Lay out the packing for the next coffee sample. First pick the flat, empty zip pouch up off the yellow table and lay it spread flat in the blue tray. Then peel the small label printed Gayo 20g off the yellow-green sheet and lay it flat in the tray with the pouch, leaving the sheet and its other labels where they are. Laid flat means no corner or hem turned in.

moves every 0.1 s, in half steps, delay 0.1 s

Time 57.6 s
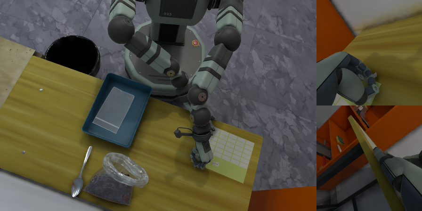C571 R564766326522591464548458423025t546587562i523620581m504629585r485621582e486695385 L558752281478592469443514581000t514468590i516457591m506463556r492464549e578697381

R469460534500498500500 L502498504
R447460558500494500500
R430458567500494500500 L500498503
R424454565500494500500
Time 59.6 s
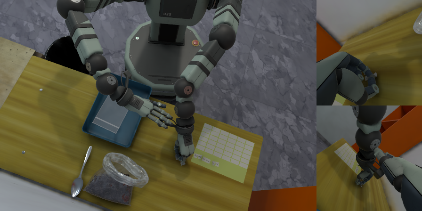C571 R514730319538590479580456458025t546587562i523620581m504629585r485621582e444689403 L540752289482595474462517591000t514468590i516457591m506463556r492464549e573695382

L505498556499516494500
L517498558501514496500e552462507
L524498558501512496500
R502500501 L522498554501510496500
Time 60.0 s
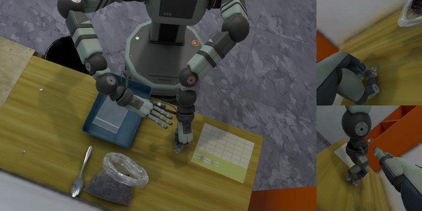C571 R514730320538590479580456458025t546587562i523620581m504629585r485621582e445689402 L541753300483596476473519595000t514468590i516457591m506463556r492464549e582686384

L520498550500510497500
L515500536501508498500
hold
L502500504
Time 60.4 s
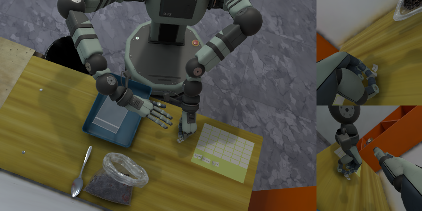C571 R514730320538590479579456458025t546587562i523620581m504629585r485621582e445690402 L545753309483596477480519596000t514468590i516457591m506463556r492464549e590680387

hold
L500498503
hold
hold
R506498502 L503498500
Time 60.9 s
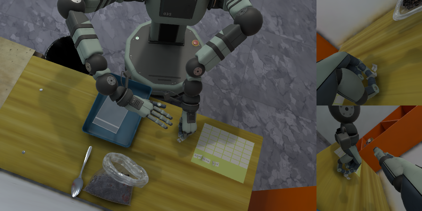C571 R514730320538590479579456458025t546587562i523620581m504629585r485621582e445690402 L545753309483596478480519596000t514468590i516457591m506463556r492464549e590679387

R506496502 L503496500
hold
hold
hold
Ri499498502
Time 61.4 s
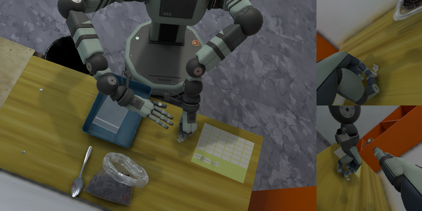C571 R514730320538590479579456458025t546587562i523620581m504629585r485621582e445689402 L545752309483596478480519596000t514468590i516457591m506463556r492464549e590679387

Rt502494505i495485514m499488511r500496504
Rt499484510i492459525m499448520r501467519
Rt491472511i493434522m500417498r504428508
Rt480464505i497435510m502425468r506422477
Rt476466496m503458461r505447457
